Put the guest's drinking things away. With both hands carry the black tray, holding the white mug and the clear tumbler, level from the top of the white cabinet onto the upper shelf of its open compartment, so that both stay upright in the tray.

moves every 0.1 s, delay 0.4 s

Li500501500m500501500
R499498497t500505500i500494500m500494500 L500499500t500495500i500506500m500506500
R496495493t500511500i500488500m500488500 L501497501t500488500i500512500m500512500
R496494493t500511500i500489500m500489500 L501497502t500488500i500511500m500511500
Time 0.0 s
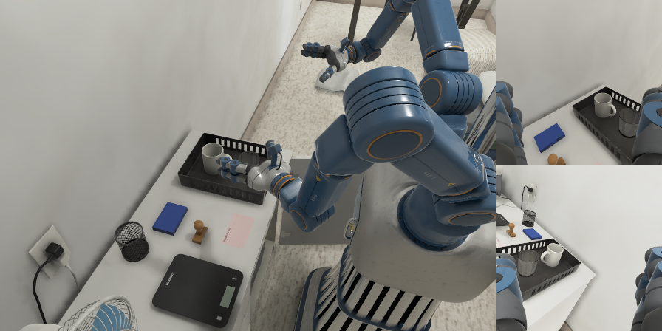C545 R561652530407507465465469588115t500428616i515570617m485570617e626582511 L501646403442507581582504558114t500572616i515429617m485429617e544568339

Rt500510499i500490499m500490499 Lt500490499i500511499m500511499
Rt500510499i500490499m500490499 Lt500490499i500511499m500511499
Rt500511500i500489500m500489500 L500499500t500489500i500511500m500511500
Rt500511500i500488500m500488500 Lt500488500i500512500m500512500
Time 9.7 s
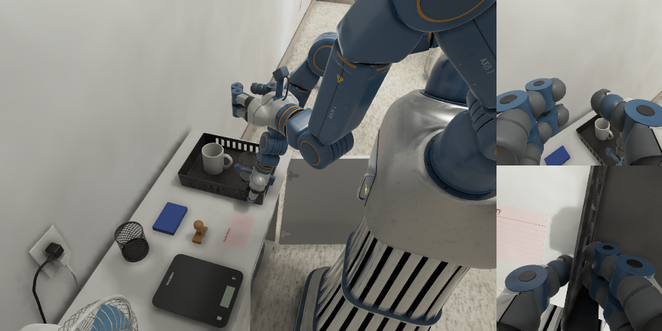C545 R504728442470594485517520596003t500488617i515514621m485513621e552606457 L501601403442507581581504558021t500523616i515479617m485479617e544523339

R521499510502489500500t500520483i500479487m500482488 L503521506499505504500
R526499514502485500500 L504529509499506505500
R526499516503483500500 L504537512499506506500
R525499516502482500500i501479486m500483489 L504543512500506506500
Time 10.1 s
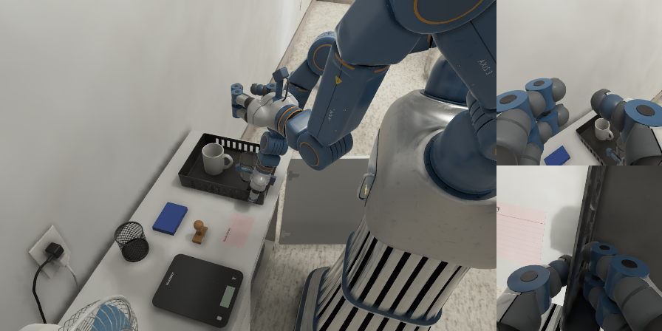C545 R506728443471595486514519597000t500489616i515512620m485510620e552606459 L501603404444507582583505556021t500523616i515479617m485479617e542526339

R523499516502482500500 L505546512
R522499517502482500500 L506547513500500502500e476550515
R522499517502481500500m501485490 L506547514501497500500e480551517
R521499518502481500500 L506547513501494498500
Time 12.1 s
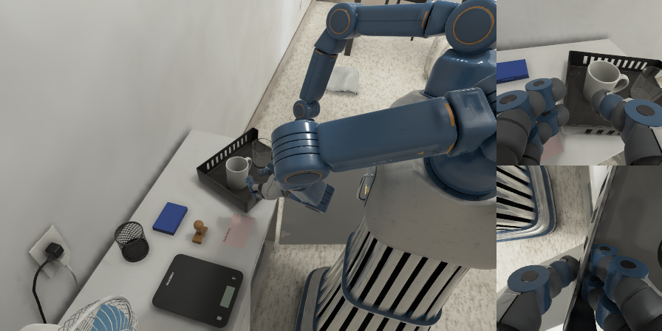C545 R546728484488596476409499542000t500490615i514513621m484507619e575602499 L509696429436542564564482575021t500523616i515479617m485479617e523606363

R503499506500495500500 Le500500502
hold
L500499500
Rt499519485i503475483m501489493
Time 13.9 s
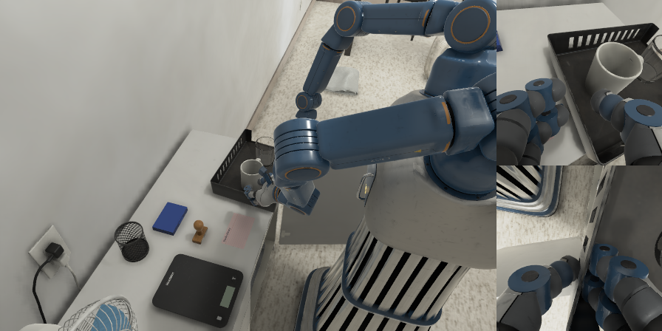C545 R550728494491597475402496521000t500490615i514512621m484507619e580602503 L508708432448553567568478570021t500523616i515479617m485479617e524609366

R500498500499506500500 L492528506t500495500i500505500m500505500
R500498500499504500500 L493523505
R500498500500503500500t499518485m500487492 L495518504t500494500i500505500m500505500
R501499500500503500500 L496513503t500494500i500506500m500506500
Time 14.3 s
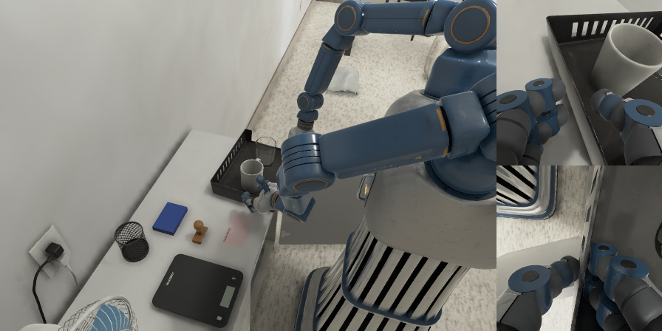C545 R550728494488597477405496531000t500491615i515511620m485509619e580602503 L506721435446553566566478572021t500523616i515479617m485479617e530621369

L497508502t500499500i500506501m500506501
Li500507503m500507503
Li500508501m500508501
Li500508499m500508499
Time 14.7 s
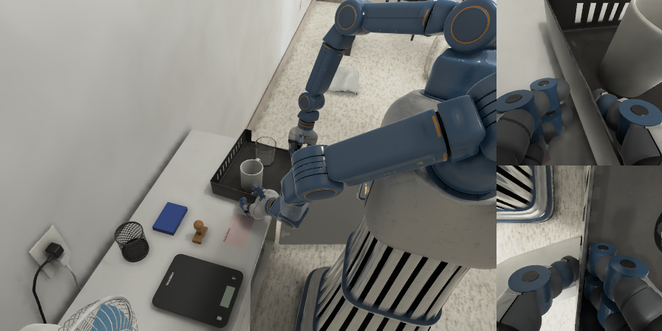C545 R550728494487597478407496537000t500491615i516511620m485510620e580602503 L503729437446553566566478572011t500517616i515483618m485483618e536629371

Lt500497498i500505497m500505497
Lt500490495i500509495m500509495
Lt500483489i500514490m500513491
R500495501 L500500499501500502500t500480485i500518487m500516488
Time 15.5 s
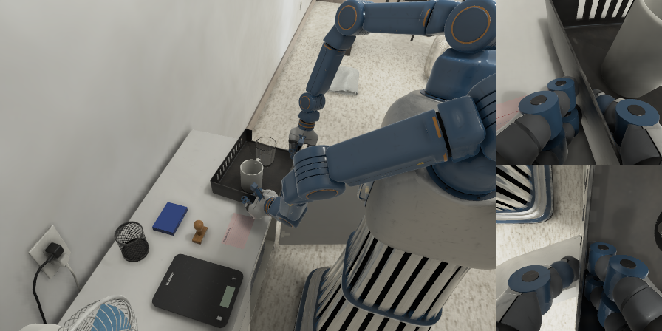C545 R550728494487597478407496537000t500491615i516511620m485510620e580601504 L503729438447554565565477572000t500514615i515491620m485492619e536629372

R516489476499499500500 L520491470502498504500e495496482
R520494471499498500500 L523497465502498504500
R522498468499497500500t499518485i501478484m500485491 L525499463502498504500
R523500468 L527500463502498503500
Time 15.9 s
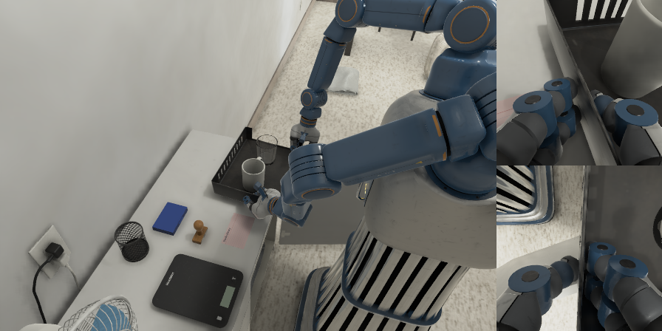C545 R553722490487597478407496538000t500491615i516510620m485510620e580595505 L507724433444553564564478574000t500514614i514490620m484492619e532625367

R525501469499498499500 L528501464502499503500
R527501470499498499500 L529501466501499503500
R530501471499498500500e507511503 L531501467
R533501472e512513506 L533501469502500503500
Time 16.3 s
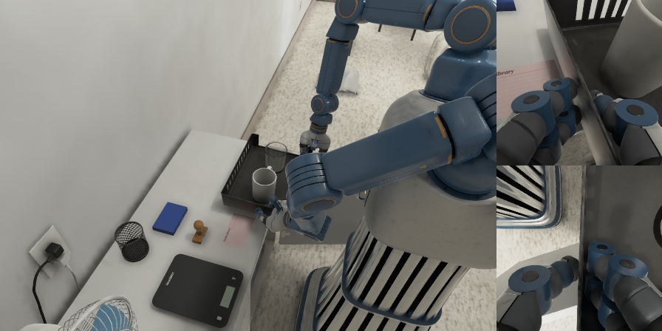C545 R561722476487597477406496535000t500491615i516510619m485510620e579594505 L517724417441552562561478576000t500514614i514490620m484492619e532625358

R536501474e514516506 L535501471502500504500
R537501476e514517505 L536501473
R538501477e515518505 L537502475
R535501479e516518504 L534502478
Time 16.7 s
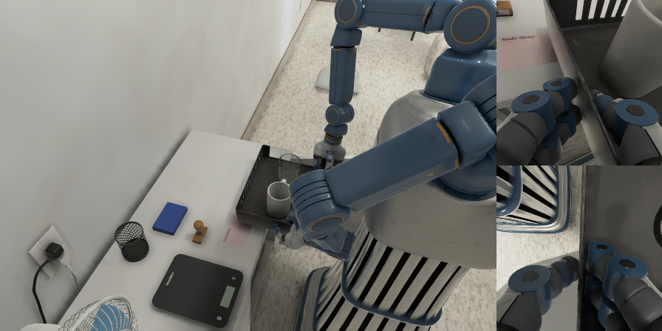C545 R573723463488597477406496532000t500491615i516510619m485510620e581598505 L531725403440552561559478578000t500514614i514490620m484492619e534628350

R531500483e516516504 L530501481
R525500487499499499500e512513502 L523500486
R519500491e509510501 L517500490m502516489
R512499494e507506501 L510500493
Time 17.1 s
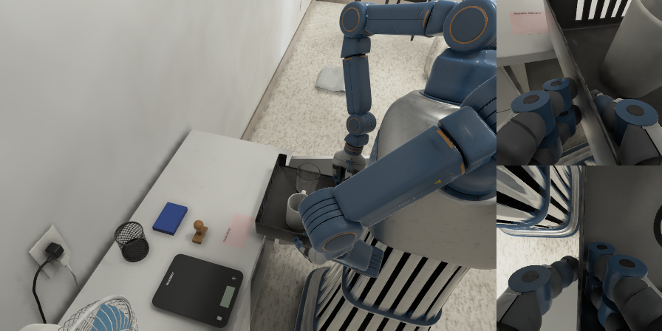C545 R588724453488597477406496532000t500491615i516509619m485510620e586606506 L546726393439552560559479578000t500514614i514490620m484492619e539634344

R506499498499500500500e504503501
hold
Ri500478484
hold
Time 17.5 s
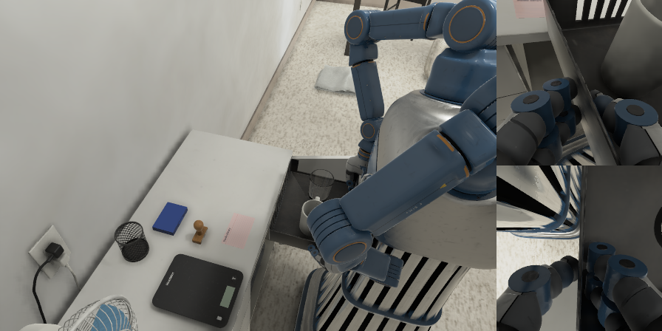C545 R595724448489597477405496532000t500491615i516510619m485510620e590610507 L554727388439552560559479578000t500514614i514490620m484492619e542637341

R501499500 L499500499
R501502500 L499502499
R501506501e501505502 L500506499e502509502
R501510501e501510502 L500510499e501514502
R501513501e501513502 L500514499e501518501
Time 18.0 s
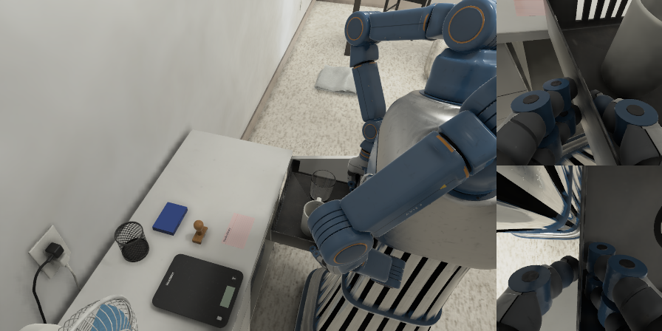C545 R596724448488597477405496532000t500491615i516510620m485510620e590611507 L554727388439552560559478578000t500514614i514490619m484492619e542637341

R501516501e501516502 L499517499e502520500
R501520501e502519501 L499520499e503523500
R501523501e502522501 L499523499e505525500
R501523501e502522501 L499524499e505525500
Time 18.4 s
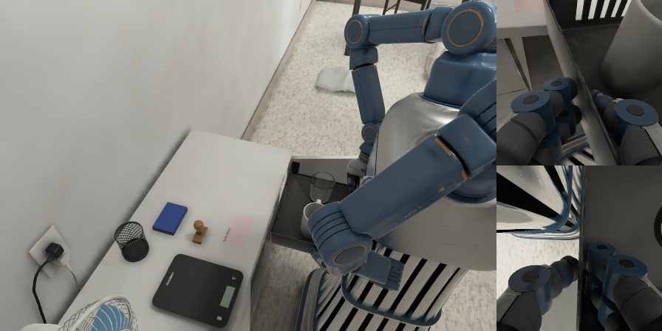C545 R596728448488597477405496532000t500491615i516510620m485510620e590615507 L554731388439552560559479578000t500514614i514490619m484492619e542642342

R501521501e502521501 L500522499e504524500
R501519501e501519501 L500520499e503523500
R501519501e501518501 L499519499e502522500
R501517501e501517502 L499517499e501521500
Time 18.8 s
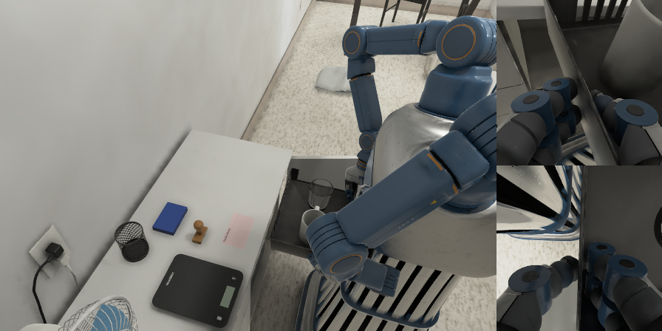C545 R596738448488597477405496532000t500491615i516510620m485510620e590625506 L554741388439552560559479578000t500514614i514490619m484492619e543651342

R501517501i499478484e501518502 L499518500t499483487i503520486m503516489e501522500
R501519501e501519502 L499520499e502523499
R501521501e501520501 L499521499e503524499
R501519500e501519501 L499519499e502523500
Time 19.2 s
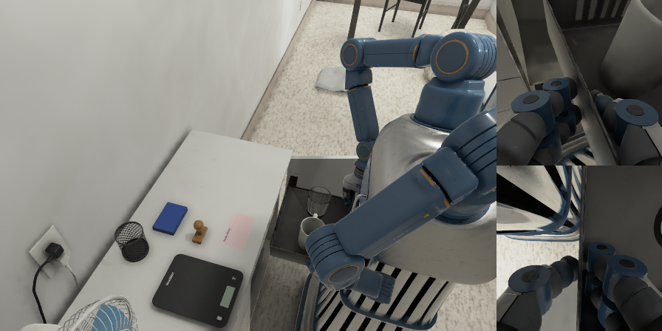C545 R596747448488597477405496532000t500491615i516510620m485510620e590634506 L554750388439552560559478578000t500514614i514490620m484492619e543660342

R502519501e502519502 L500520499e502523500
R501519501e502519502 L500520499e502523500
R501520501e501520501 L499521499e503524500
R501519501e501519501 L499519499e502523500
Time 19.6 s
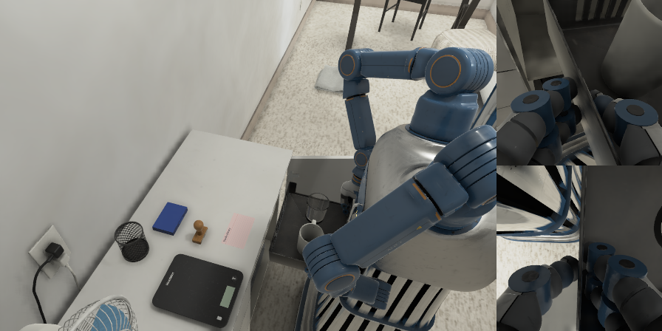C545 R596756448488597477405496532000t500491615i516510620m485510620e590643506 L554759388439552560559479578000t500514614i515490619m484492619e543670342

R501518501e501518502 L499518500e502522499
R501518501e501518502 L499518500e502522499
R501519501e501519501 L499520499e502523500
R501521501e501520501 L500521499e503524500
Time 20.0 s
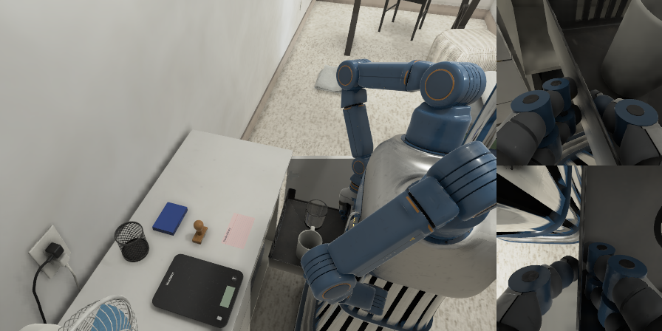C545 R596765448488597477405496532000t500491615i516510620m485510620e590653506 L554768388439552560559478578000t500514614i515490619m484492619e543679342

R501519501e501519501 L499520499e502523500
R501519501e501519502 L499520499e502523500
R501520501e501519502 L499520499e502523500
R501520501e501520501 L499520499t499483487m503515489e502523500
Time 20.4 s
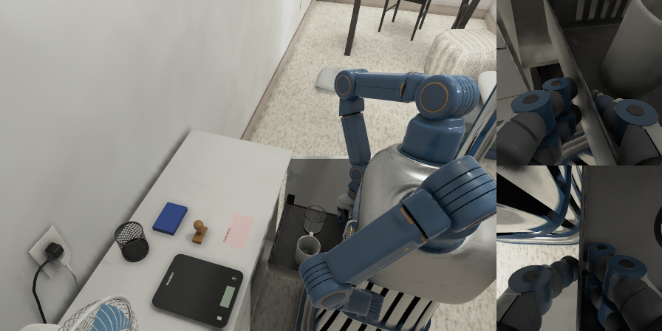C545 R596774448488597477405496532000t500491615i516510620m485510620e590662506 L554777388439552560559478578000t500514614i515490619m484492619e543688342

R501519501e501519502 L499519499t499483487e502523500
R501519501e501519502 L499520499t499483487e502524500
R501520501e501520502 L499521499t499483487e503524500
R501520501e501519501 L499520499t499483487i503520486e503523499
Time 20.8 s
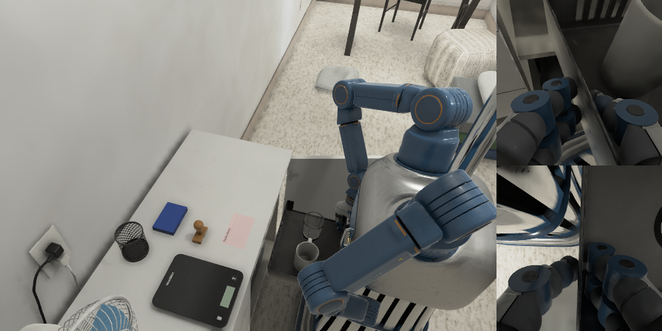C545 R596784448488597477405496532000t500491615i516510620m485510620e590671506 L554786388439552560559478578000t500514614i515490619m484492619e543697342

R501518501e501518502 L500519499t499483487m503515490e502522499
R501519501e501519502 L499519499t499483487e502523500
R501519501e501519502 L499519500t499483487e502523500
R501518501e501518502 L499518500t499483487e502522500
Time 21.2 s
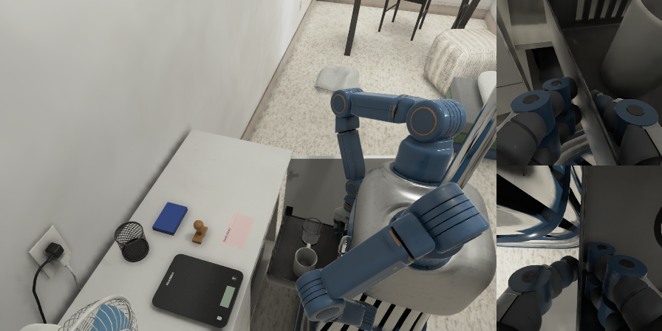C545 R596793448488597477405496532000t500491615i516510620m485510620e590680506 L554796388439552560559478578000t500514614i515490619m484492618e543706342

R501515501e501516502 L499516499t499483487e501521500
R501512501e500513503 L499513499t499483487e499518499
R501508501e500509502 L499509499t499483487e500514499
R501505501t500518486i498478484e501506501 L499505499t499483487e502509500
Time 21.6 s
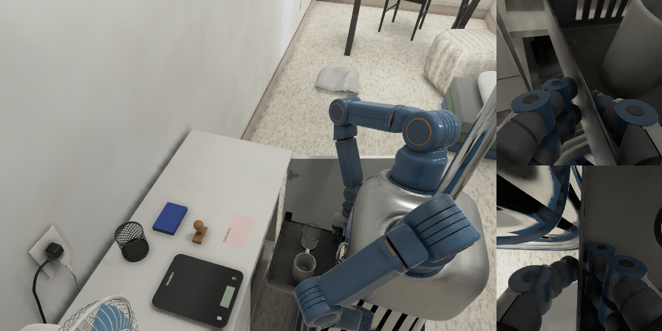C545 R596802448488597477405496532000t500491615i516510620m485510620e590689506 L554805388439552560559478578000t500514614i515490620m484492619e543715342

Lt499483487
Lt499483487
Lt499483487i504520486
Lt499483487
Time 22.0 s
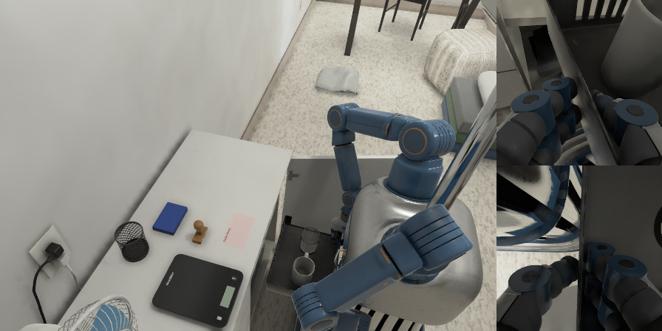C545 R596807448488597477405496532000t500491615i516510620m485510620e590694507 L554810388439552560559478578000t500514614i515490620m484492619e542720342

Lt498483487
R499499501 L498499500t498483487
R495498503 L493498501t498483487
R488497505500501501500 L487497503t498483487
R481496507500501502500 L479495505t498483487
R474495509500501503500 L472494508t498483487
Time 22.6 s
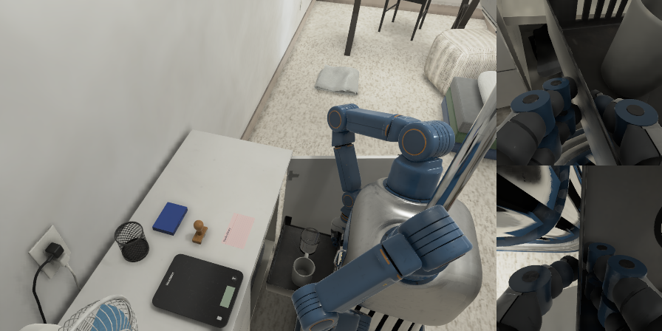C545 R596808448488597477405496532000t500491615i516510620m485510620e590694507 L554810388439552560559478578000t500514614i515490620m485492619e542720342

R466495513501501505500 L465494511t498483487
R462495515502502507500 L460494513501500504500t498483487
R460496517502502509500 L457495515501499504500t498483487
R459497519503503510500 L457497518500498504500t498483487e491491514
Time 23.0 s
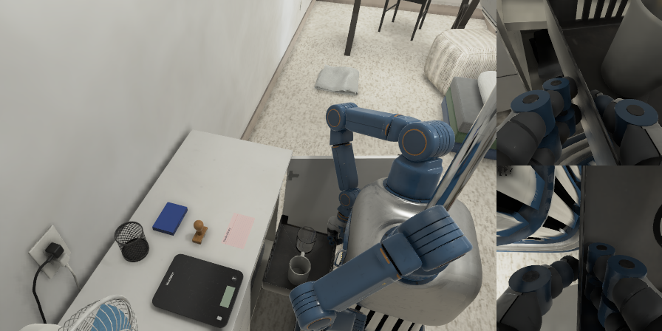C545 R589807450486596478406494533000t500491615i516510620m485510620e587690506 L547809390439552560559479578000t500514614i515490619m485492619e539716343

R460498522503503511500 L458498521499497505500t498483487e493494517
R461498524503503512500 L459498523498496505500t498483487e496497517
R462499525503503512500 L460498524498495505500t498483487e498498518
R462499525503503510500m500484490 L460498524498495504500t498483487m503514490
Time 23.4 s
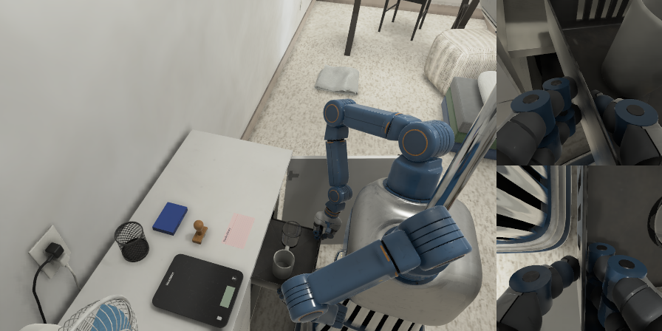C545 R573805456475595481408483535000t500491615i516510620m485510620e586687507 L531807396438551559558479579000t500514614i515490619m485492619e534711347

R461500524502503508500 L460499522499496503500t498483488
R459501521502502507500 L458500520499497503500t498483487m504513491
R459501518502501506500 L458501517499497503500t498483487
R459501516502501505500 L459500515499497502500t498483487i502518487
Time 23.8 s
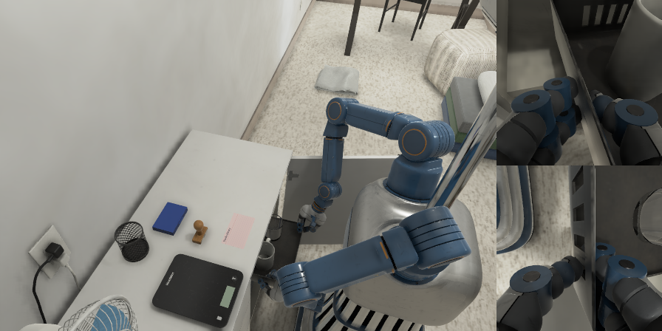C545 R555805468458590488414465538000t500492614i515510620m485511620e589688508 L512808408431551551552486584000t500514614i515492619m484493618e532709355

R463501514501501504500 L463501512t498483487
R468501512501501504500 L467502510499499501500t498483487
R474503509501501504500 L473503508499498501500t498483487
R479505508t501516487i498477483 L479505506t498483487
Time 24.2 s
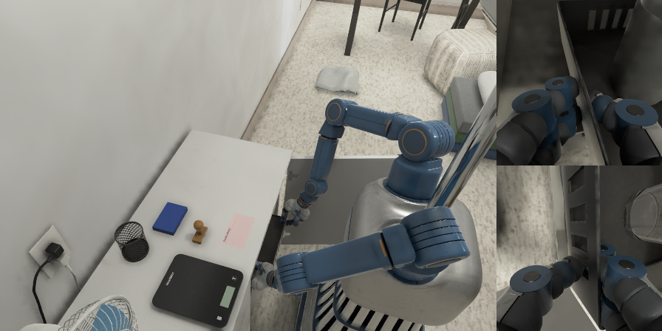C545 R539807475453588491417459539000t500492614i515510620m485511620e586689506 L497808415428551547548488587000t500513614i516492619m484493618e532709362

R487507506501501503500 L487507504t498483488
R493507504 L493507502t498483488
L497505501t498483488i501517488
Lt498484488
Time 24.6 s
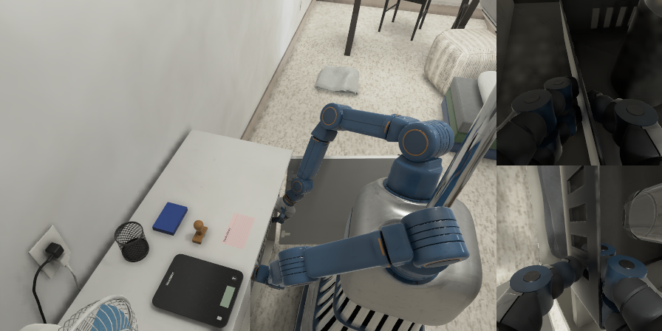C545 R527809479450586492419457539000t500492614i515510620m485511620e582692502 L484810420427552544546490588000t500513614i516492619m484493618e535712367

Lt498484487
Lt498484487
R500500502t500511492i498483489m500488493 Lt499488492i500512492m502509494
Rt500503498i499495497m500496498 L500501499t500496498i500504498m501503498
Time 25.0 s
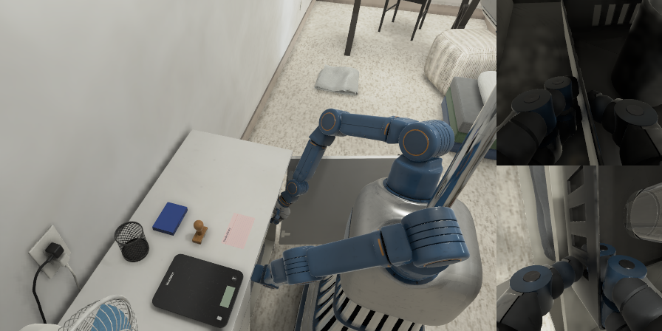C545 R524811480449586492419456539000t500492614i515510620m485511620e582695500 L481812421426551544546490588000t500513614i516492618m485493618e537715368

R500498501t500499500i500501499m500501499 Lt500501500i500499498m500499498
Rt500499500i500502498m500504499 Lt500501500i500496499m500496499
Rt500498500i500504499m500503498 Lt500501500i500497498m500497498
Rt500498500i500503498m500505499 L501500500t500502500i500495500m500496499
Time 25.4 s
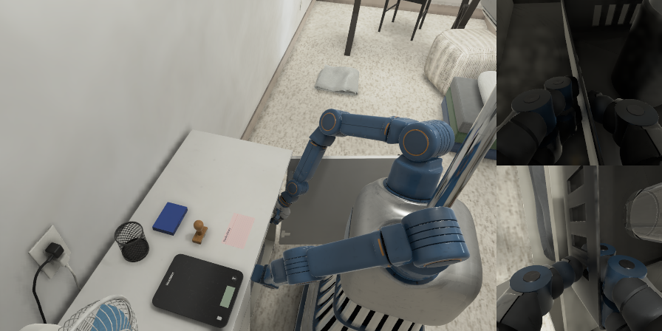C545 R524811480449586492419456539000t500492614i515511620m485512620e582695500 L481812421426551544546490588000t500514614i516492619m485493618e537715368

R500498500t500492500i500507498m500507498 L501499500t500505500i500492500m500492500
R500494500t500484500i500512499m500511499 L503495499t500507500i499492500m500491501
R501488500t500484500 L506490498m500492501
R503481499t500489501i500508500e500483508 L510482496t500502501i499495500
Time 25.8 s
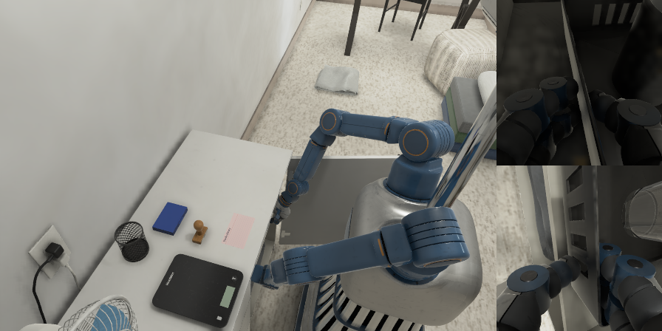C545 R524811480448585493420455539003t500489615i515514619m485515619e582695501 L481812421426551544546490588004t500516615i516489617m485490616e537715368

R505475498t500495501i500504500e502477511 L515477495
R509472497e502474511 L522473492i500498501m500498501
R515473494e503474510 L528472489e484472487
R526478490 L534476486
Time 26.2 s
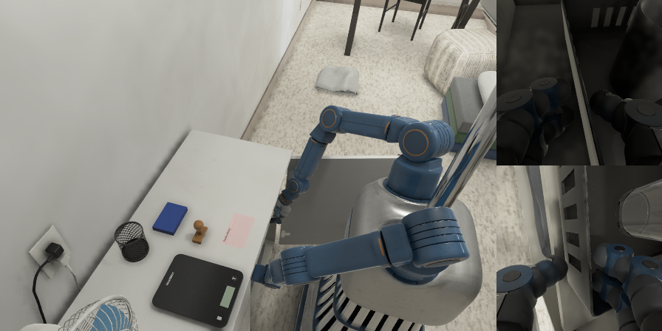C545 R524806480448585493420455539027t500474615i515524617m485524618e582691503 L483808420426551544546490588017t500522615i515482617m485482617e533710365

R535484488 L537482485
R538489486 L537488485
R536493486 L533492487
R528496489 L525495491
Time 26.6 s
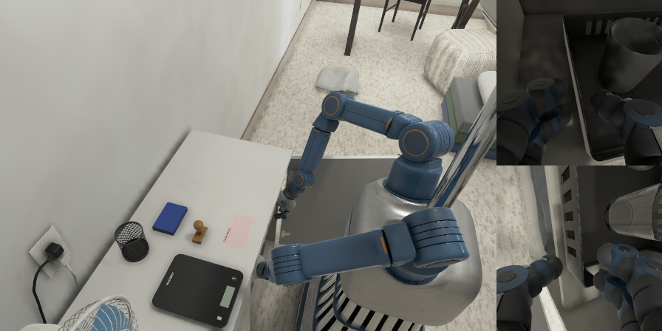C545 R531795477448585493420455539031t500473616i515526617m485526618e584680508 L495797415426551544546490588019t500522616i515480618m485481617e526699360

R519497493 L517496494
R509498496 L508498497
L502500499
R500500500
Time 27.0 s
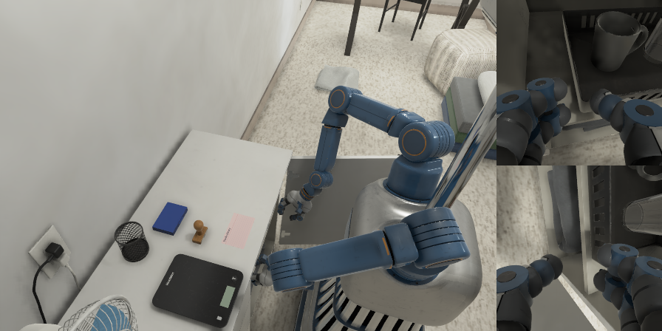C545 R546791472448585493420455539031t500473616i515526617m485526618e590678512 L509793409426551544546490588019t500522616i515480618m485480618e526698355

hold
hold
hold
hold
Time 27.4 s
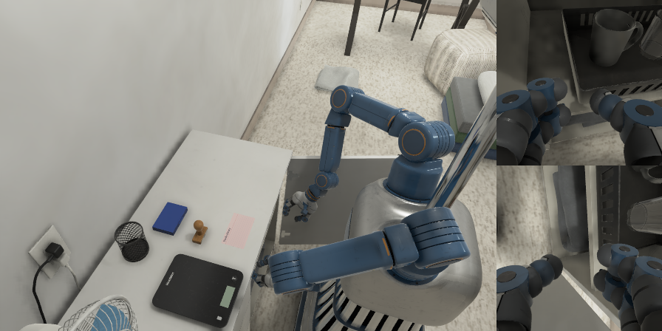C545 R548791471448585493420455539031t500473616i515526617m485526618e591678512 L511792408426551544546490588019t500522616i515480618m485480618e526698354

R500500501
hold
R500500500
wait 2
R500500500
hold
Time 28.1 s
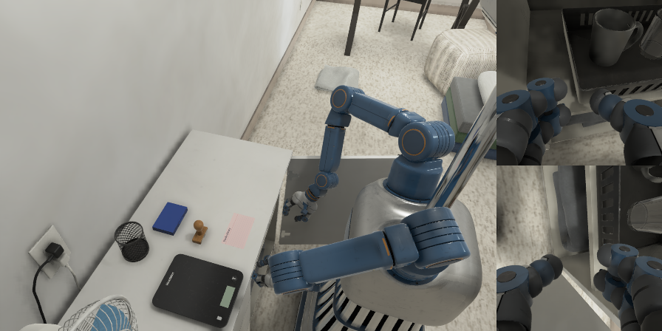C545 R548791471448585493420455539031t500473616i515526617m485526618e591679512 L511792408426551544546490588019t500522616i515480618m485480618e526698354

hold
hold
hold
hold
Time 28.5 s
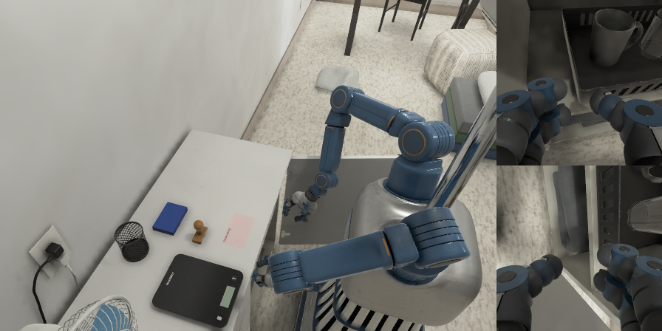C545 R548791471448585493420455539031t500473616i515526617m485526618e591679512 L511792408426551544546490588019t500522616i515480618m485480618e526698354

hold
hold
hold
hold
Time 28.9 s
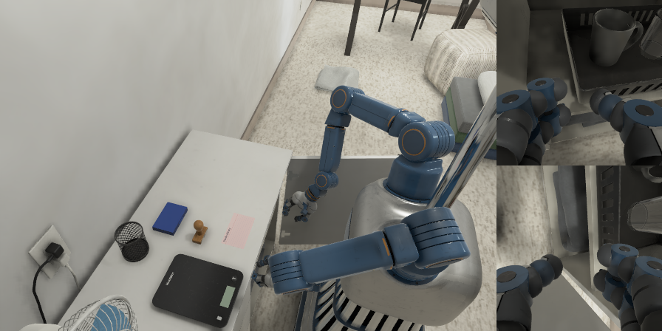C545 R548791471448585493420455539031t500473616i515526617m485526618e591679512 L511792408426551544546490588019t500522616i515480618m485480618e526698354

done
